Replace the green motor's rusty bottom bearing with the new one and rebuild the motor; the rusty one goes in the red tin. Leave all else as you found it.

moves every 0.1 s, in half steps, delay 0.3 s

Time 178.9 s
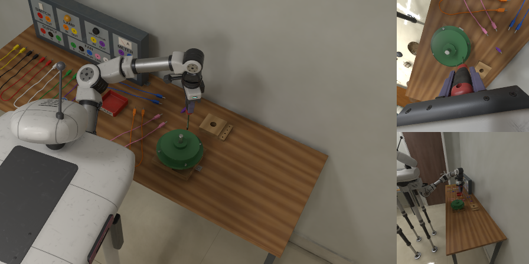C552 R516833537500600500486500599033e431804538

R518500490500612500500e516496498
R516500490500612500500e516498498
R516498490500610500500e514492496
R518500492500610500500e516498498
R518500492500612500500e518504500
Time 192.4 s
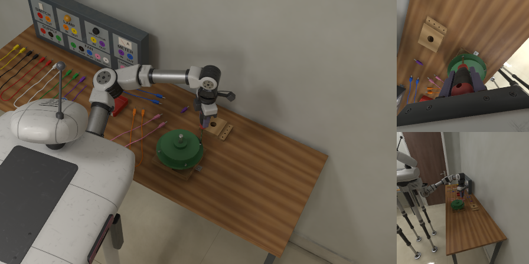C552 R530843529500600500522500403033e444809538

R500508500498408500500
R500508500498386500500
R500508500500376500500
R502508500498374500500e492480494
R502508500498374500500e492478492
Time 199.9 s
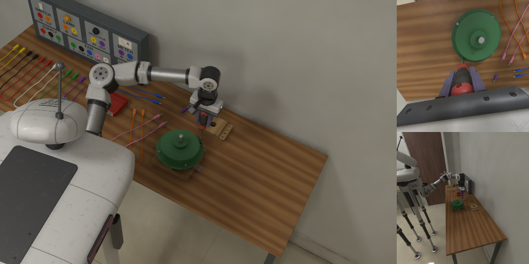C552 R530844529499600500405499531033e441799535

R502508500502492498500
hold
hold
R502498502
R502492502500508498500
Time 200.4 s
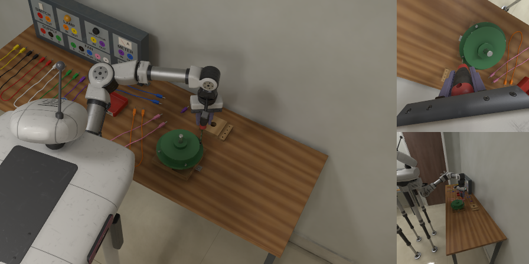C552 R530844529500600500401500486033e441798535

R502490502500548498500
R502494500502594498500
R500498500502618500500
R500500500500624500500
R500500500500624500500
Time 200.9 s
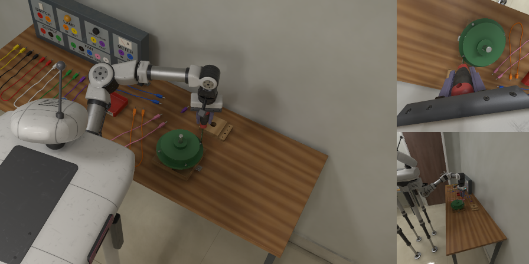C552 R530842529501600500400501508033e441799535

R500500500500624500500
R500500500500624500500
R500500500500624500500e502508502
R500500500500624500500
R498498500502624500500e498492498
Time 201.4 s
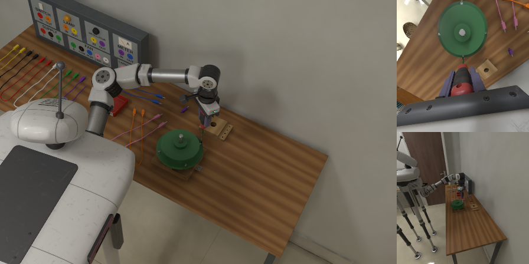C552 R530842529500600500463500593033e443807538

R500500500500624500500e500496498
R500500500500624500500e500500500
R500500500500624500500e500500500
R500500500500624500500
R500500500500624500500e500496498
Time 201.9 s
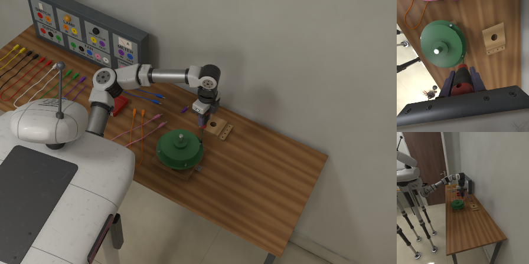C552 R530842529500600500567500575033e443808538

R500500500500624500500e498494498
R500498500502624500500
R500500500500624500500e500500500
R500500500500624500500
R500498500500620500500e502510502
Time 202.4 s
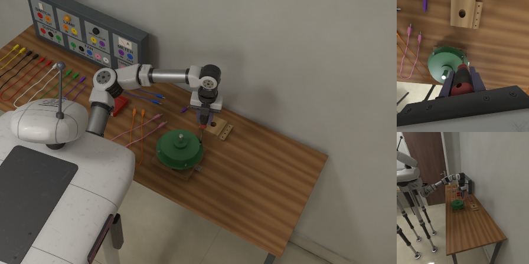C552 R530842529500600500596500474033e444808538

R500502500500604500500
R500506500500582500500e500504502
R500510500500548500500e494490498
R500514500500512500500e490484496
R500510500500472500500
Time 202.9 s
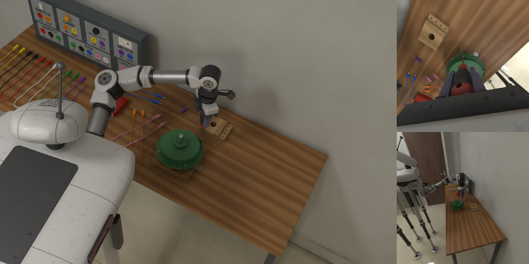C552 R530843529500600500528500404033e445811539

R500510500500440500500
R500508500500408500500
R500508500500388500500
R500508500498376500500e494486496
R500508500498374500500
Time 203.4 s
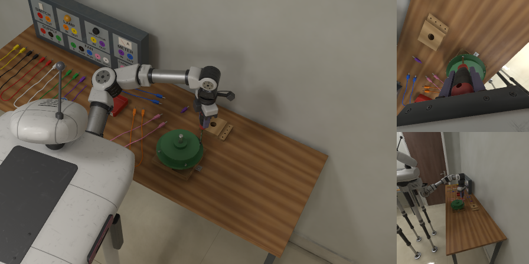C552 R530844529500600500541500409033e443807538

R502508500498374500500
R502508500498374500500e494476490
R502508498498372500500e496496498
R502508498500372498500e496504502
R502508498500374498500e496512506
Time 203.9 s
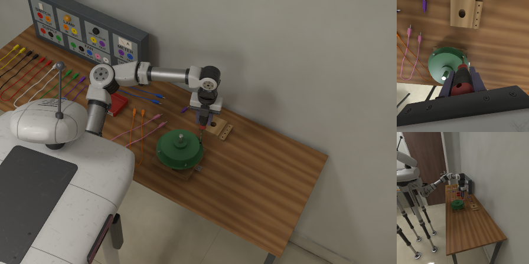C552 R530844529499600500600501494033e442801536

R502508500498374498500e496506504
R502508500498374498500e496508504
R502508500500374498500e494498500
R504508498500374498500e496506502
R504508500500372498500e496502500
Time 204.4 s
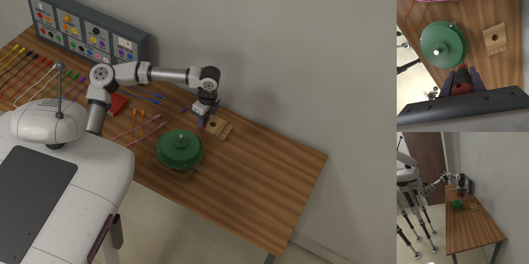C552 R530844529499600500549500587033e442800535

R504508500500374498500e498510504
R502508500500374498500e494502502
R502506500500374498500e494498500
R502506502500372498500e496508504
R504506502502372498500e498504502
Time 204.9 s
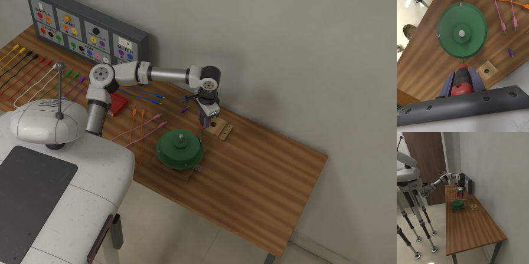C552 R530844529499600500444499583033e442799535

R502506502502382498500e498500500
R502506500502424498500
R502506502502468498500
hold
hold
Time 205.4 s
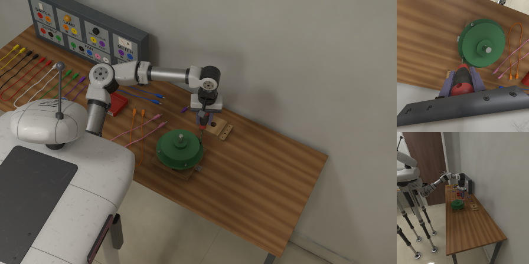C552 R530844529500600500400500492033e441799535

R502498502
R502492502500506498500
R502490502500548498500
R502494500502594498500
R500498498502618500500
R500500500500622500500
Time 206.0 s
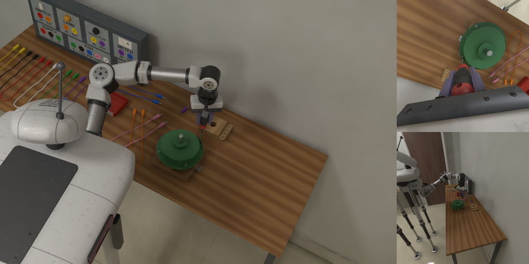C552 R530843529499600499401499488033e441799535

R500500500500624500500e510540514
R500500500500624500500
R500500500500624500500e502506502
R500500500500624500500
R498498500500624500500e498500500
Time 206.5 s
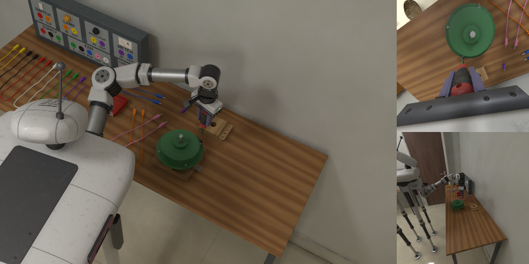C552 R530842529500600500434500575033e443806538

R500500500500624500500e498498500
R500500500500624500500
R500500500500624500500e498494498
R500502500500624500500
R500498500500624500500e500502500
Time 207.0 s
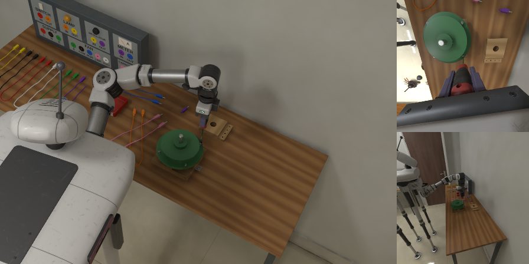C552 R530842529500600500538500592033e444808538

R500500500500624500500e498494498
R500500500500624500500
R500498500500624500500e498498500
R500500500500624500500e500498500
R500500502500624500500
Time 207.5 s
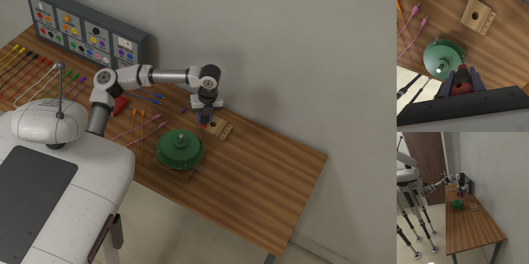C552 R530842529500600500600500507033e444808538

R500500500500622500500e498498498
R502502500500604500500
R500502500502580498500
R500510500500548500500
R500516500500514500500
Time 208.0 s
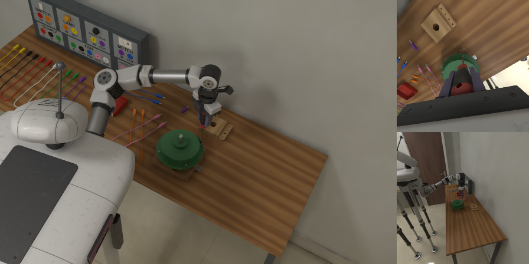C552 R530843529499600500551500414033e444809538

R500512500500474500500
R500510500500440500500
R500510502500408500500e490476494
R500508500500386500500e488470492
R500508500500376500500e490478494
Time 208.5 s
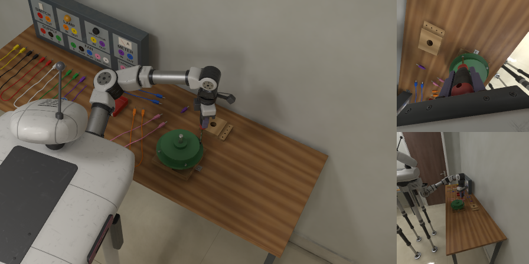C552 R530844529499600500517500401033e444810539

R502508500500374500500e494484494
R502508500498374500500
R500508500498372498500
R500508500500372498500e492488496
R502508500500374498500e496496498
